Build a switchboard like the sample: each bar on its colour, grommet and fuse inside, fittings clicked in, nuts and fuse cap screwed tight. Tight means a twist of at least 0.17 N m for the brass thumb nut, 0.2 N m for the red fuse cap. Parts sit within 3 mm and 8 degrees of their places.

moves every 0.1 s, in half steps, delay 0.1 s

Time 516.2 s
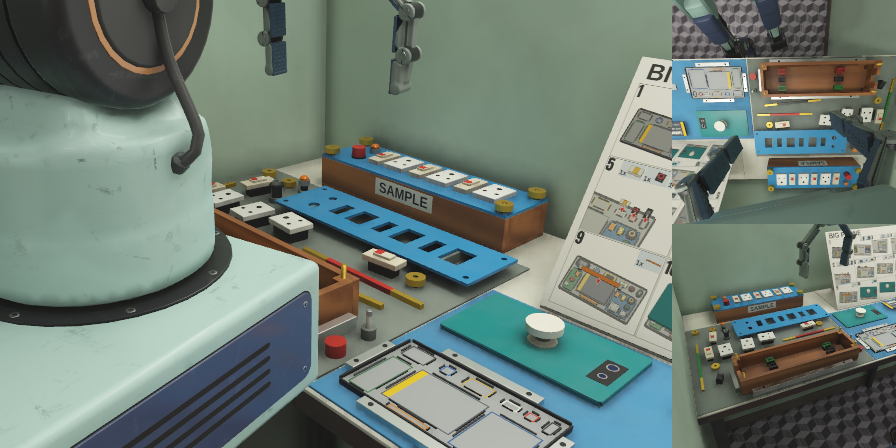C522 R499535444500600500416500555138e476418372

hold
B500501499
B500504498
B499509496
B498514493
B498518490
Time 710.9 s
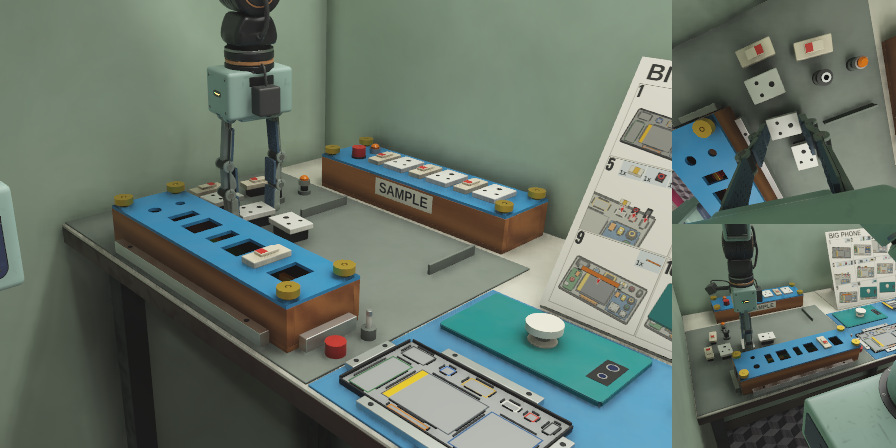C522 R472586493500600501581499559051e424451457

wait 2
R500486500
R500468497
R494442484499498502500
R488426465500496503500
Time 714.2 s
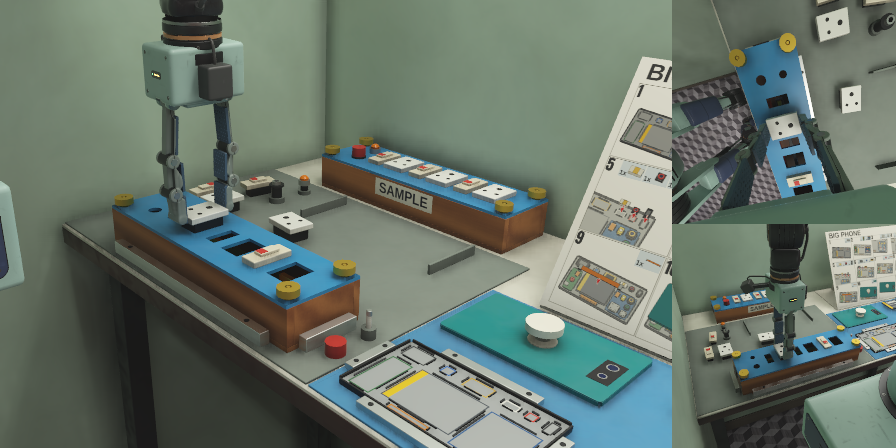C522 R460573459500600501573499568051e421429434

R500530500
R500526500
R500526500
hold
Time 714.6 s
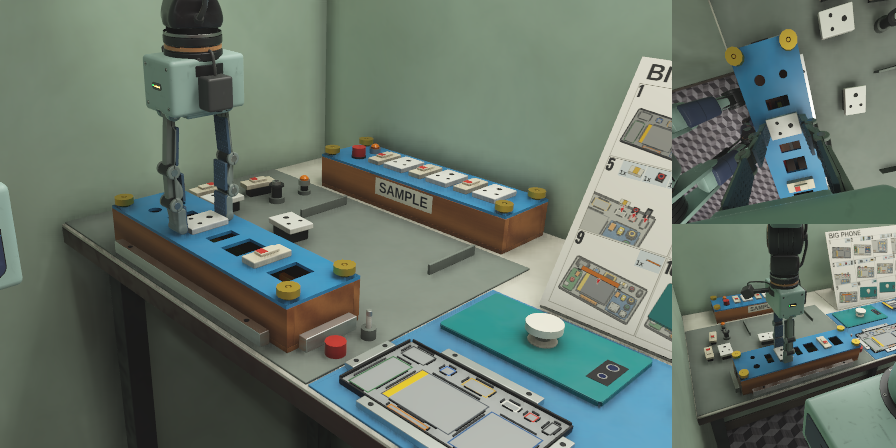C522 R460577459500600501573499568051e423431437

R500516500
R500506500
R500500500
R500496500
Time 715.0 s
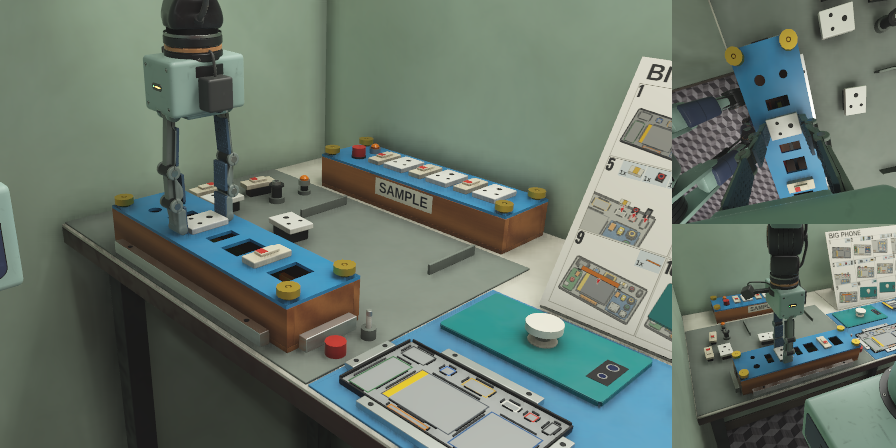C522 R460577459500600501573499568051e422431436

hold
hold
R500494500498500499510
R500494500498500499506
hold
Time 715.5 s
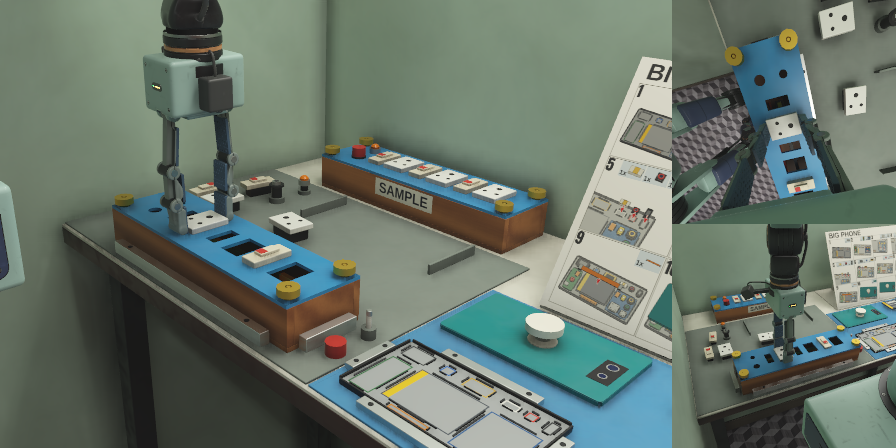C522 R460577459500600501573499568052e422431436

R500500500
hold
hold
hold
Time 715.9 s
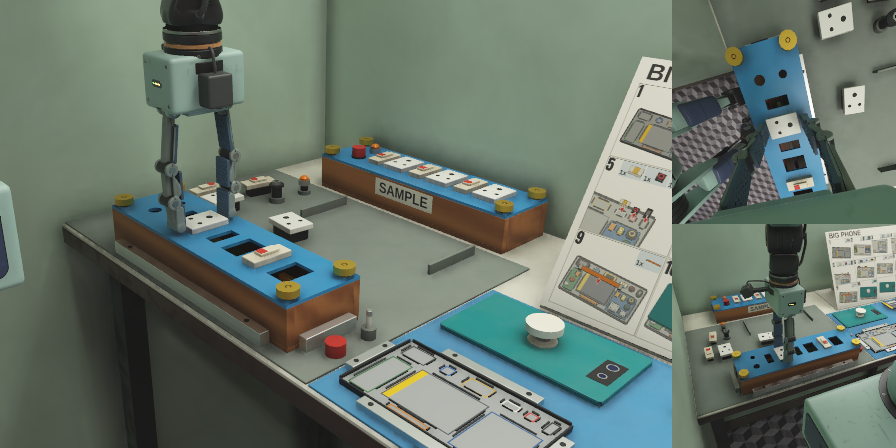C522 R460576460500600501573499568057e421430436

R500490500
R502480501500496500500e487490491
R512478511502478501500e496494492
R526484526500456500505e513500499
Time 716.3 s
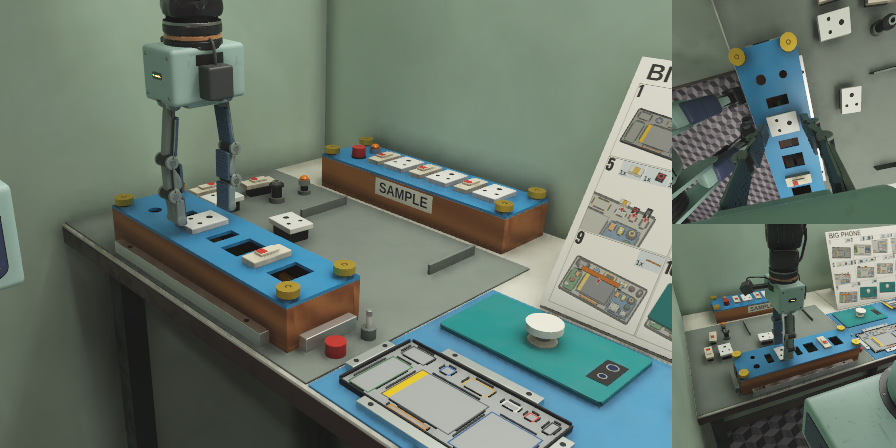C522 R460573460500600501571499570057e420429435

R542492540500430500500e530510509
R553500550500412500500e544518517
R559506555500402500500
R561508556501400498500
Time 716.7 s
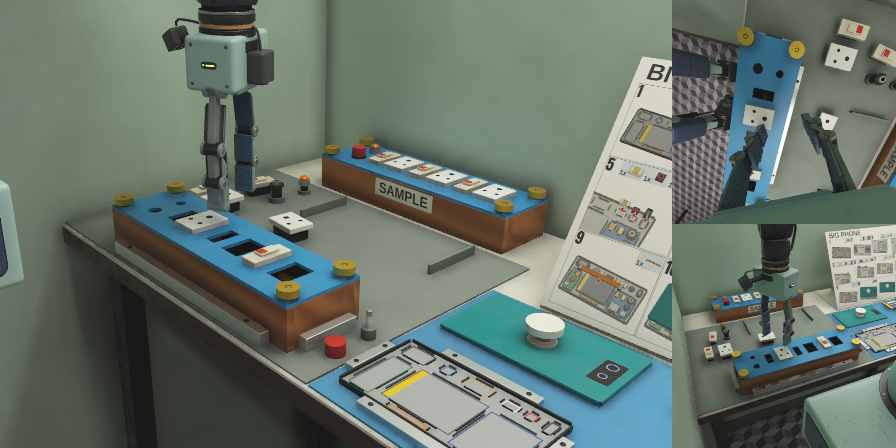C522 R470572469500600500523500597062e426431437

R559512555501400498500
R556518552501406498500
R546530543501424498500
R532538528500448500500
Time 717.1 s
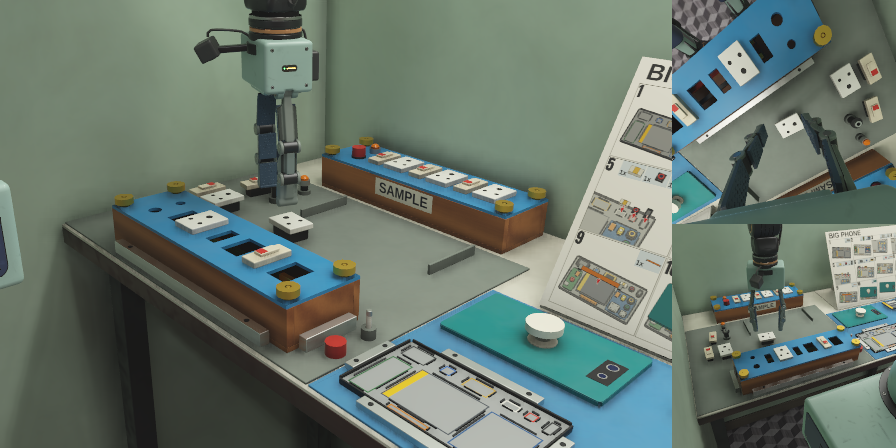C522 R483575480500600500453500588062e438438441

R514532515502474501500
R504522505
R500512500501500498500
R498506499501500498500
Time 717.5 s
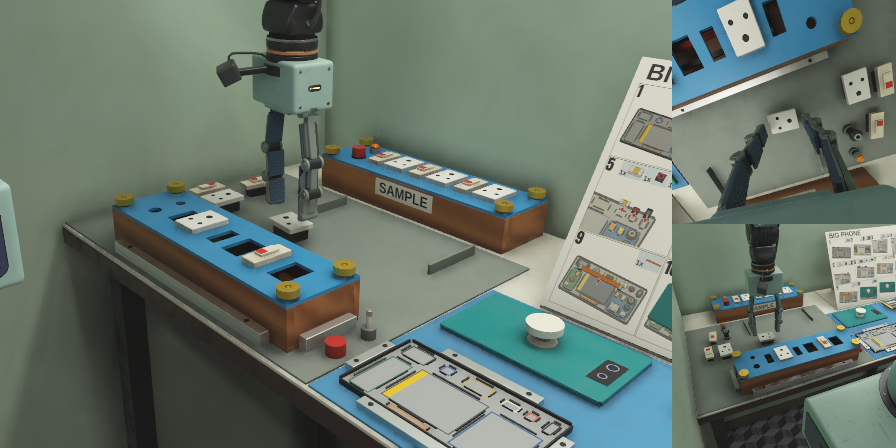C522 R486582483500600500439500579062e445444444

hold
hold
hold
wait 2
R501508498
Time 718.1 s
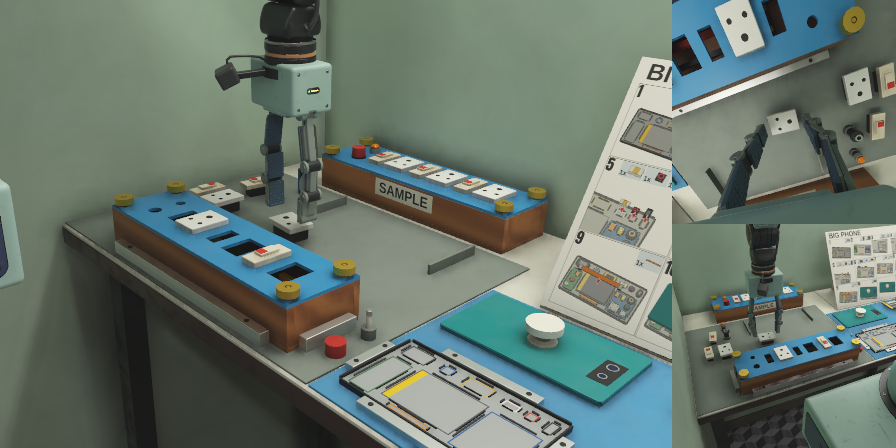C522 R485582483500600501439500579062e445444444

R501516498499502502500
R500518500
R500516500
R500510500
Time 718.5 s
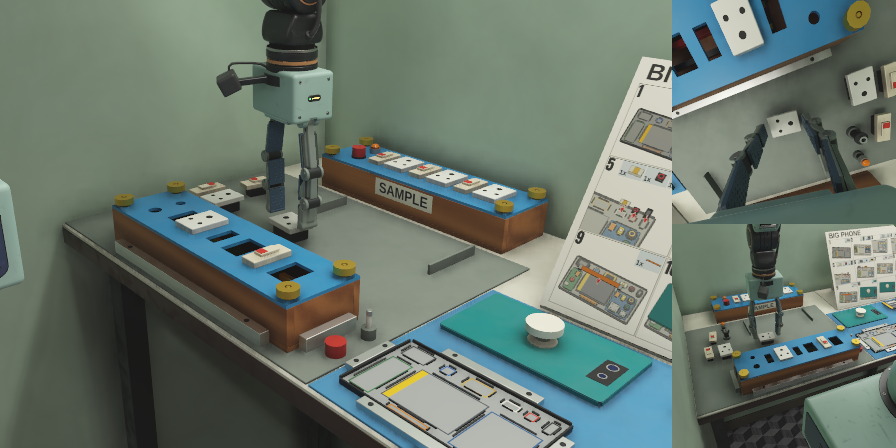C522 R486585483500600500439500580062e446446445

hold
hold
R500500500500500500482
hold
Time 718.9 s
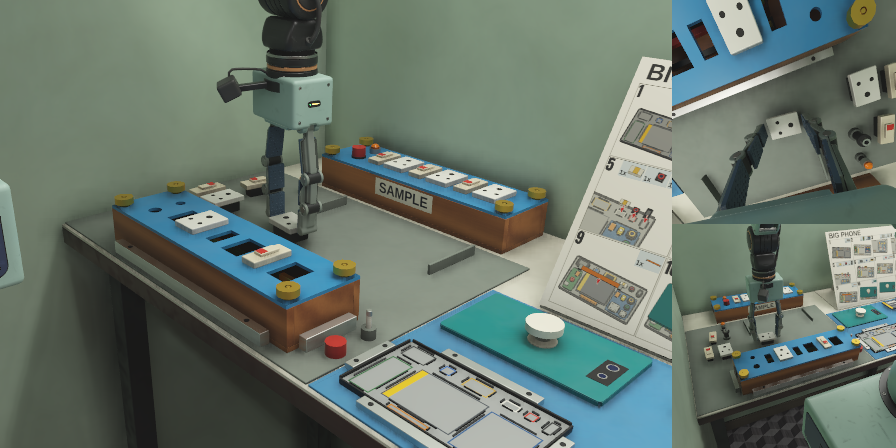C522 R486586483500600500439500580062e446447445

hold
hold
hold
hold
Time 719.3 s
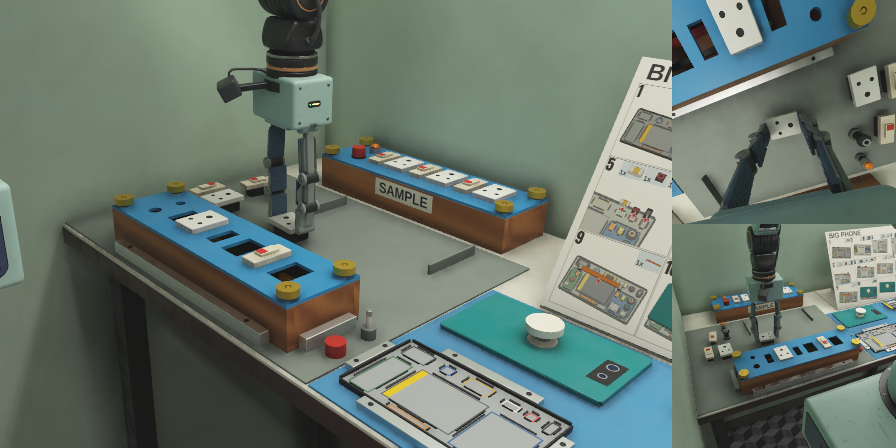C522 R486586483499600500439500580051e446447445

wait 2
R500484500
R500466497500502500500
R496442485500516500500
R491426469499534502500
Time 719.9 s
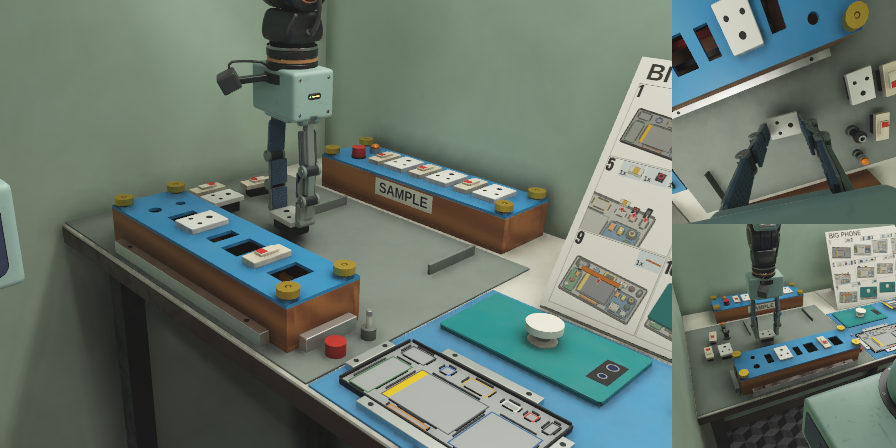C522 R486582483500600500440500580051e445445444

R484428444498560503500
R478446420497586505500
R472466409497600505500
R472480406497602505500
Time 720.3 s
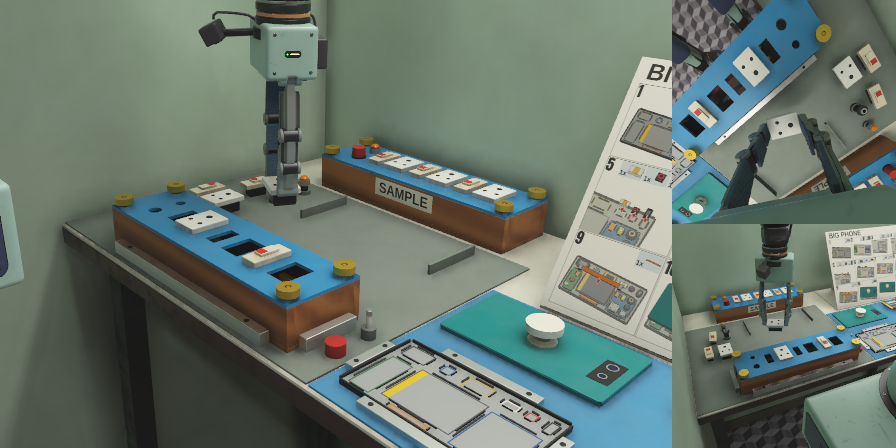C522 R482568471498600500479499598051e437433434

R473490407494602505500
R475498411494598505500
R480512429495578504500
R484524447495558504500
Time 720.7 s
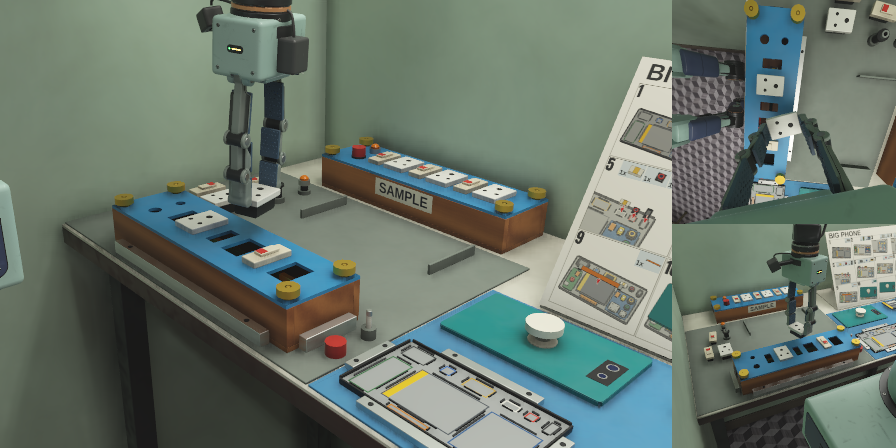C522 R477565451495600501552502585051e431427427

R493526473496532502500e504510515
R497522490e504512518
R500514500
R502506501
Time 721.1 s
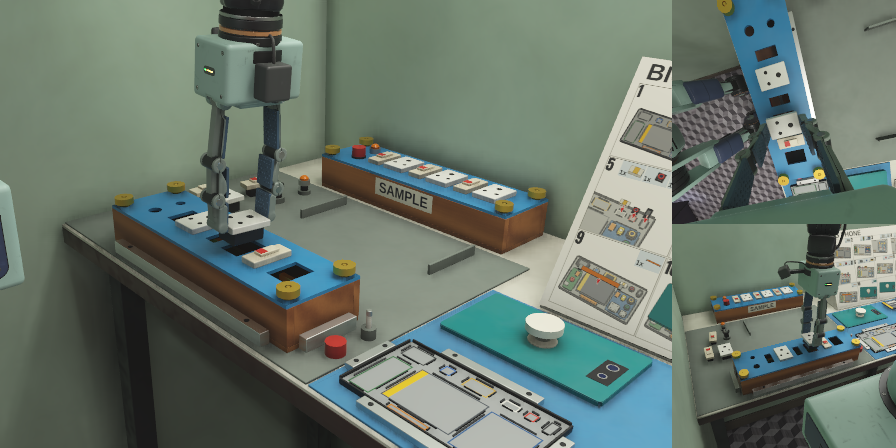C522 R474570444493600501574504567051e431428428

hold
R500500500
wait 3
R500504500
R500508500
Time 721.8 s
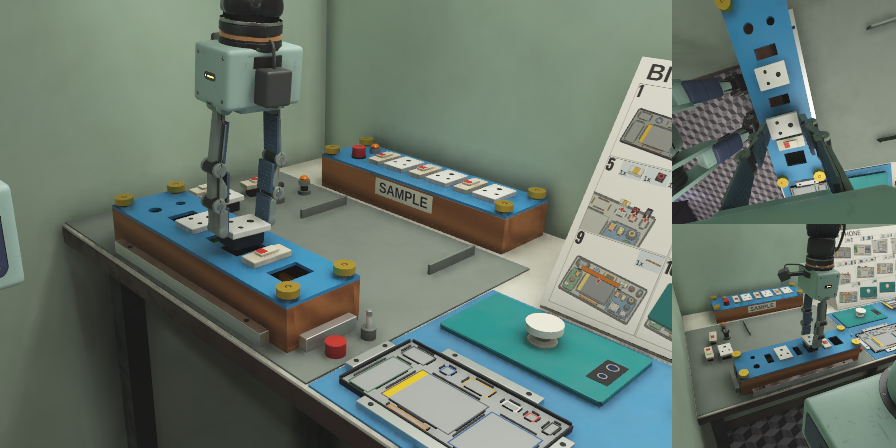C522 R474571444494600500573504568051e432428429

R503508500
R504504501
R500504500500500493500
R494506501499500487500
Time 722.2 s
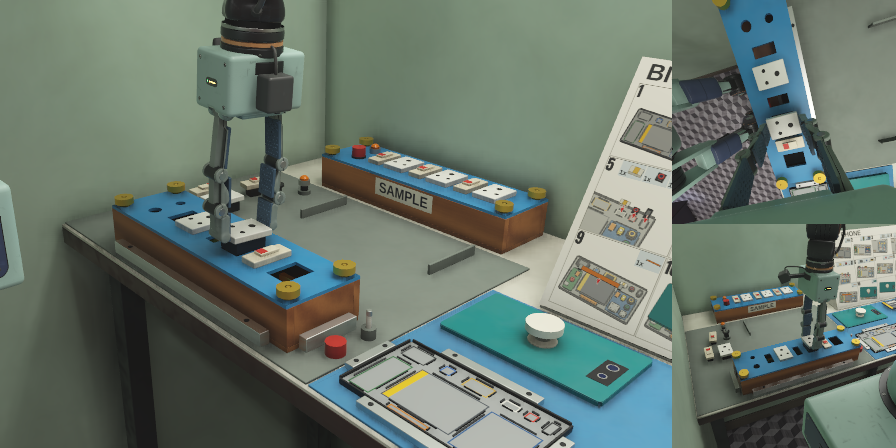C522 R475573444494600500573504568051e433429430

R496504502500500490500
hold
hold
R500512500
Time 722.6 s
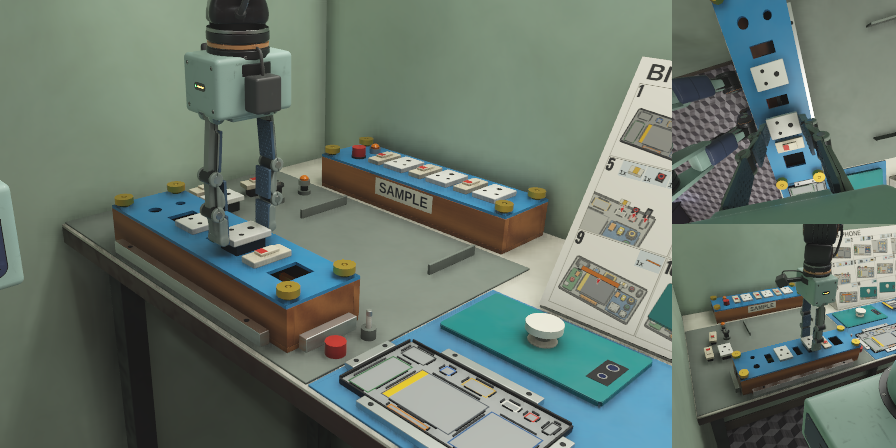C522 R474573444500600500574500568051e430428430

R498526499
R498532499
R498528499
R498526499
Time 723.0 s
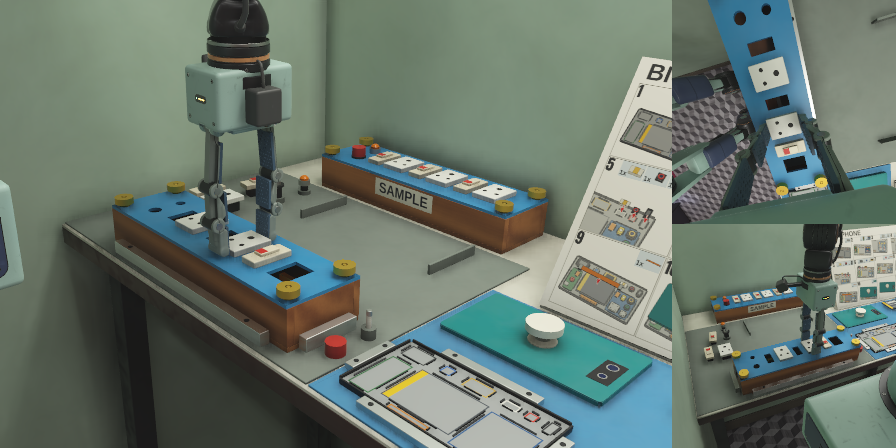C522 R474577444500600501574499568051e433430431

R498524499
R498514499
R498504499
R500498500
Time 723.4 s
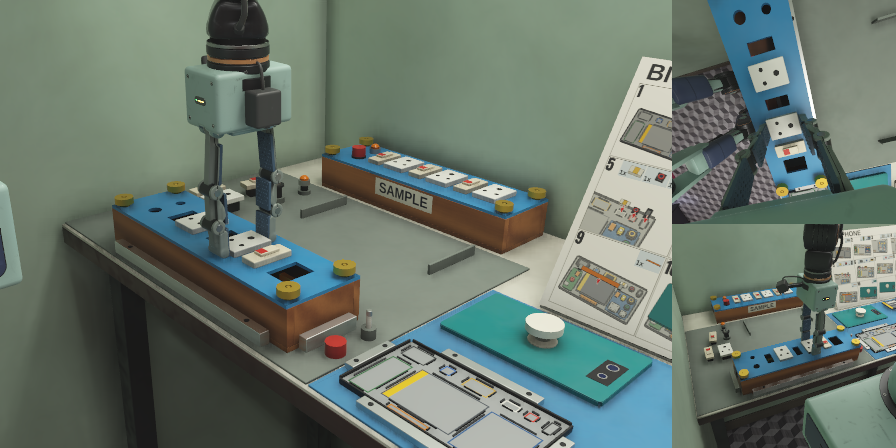C522 R474577444500600501574499568051e433430432

R500494500
hold
hold
R500494500500500500510
R500494500500500500506
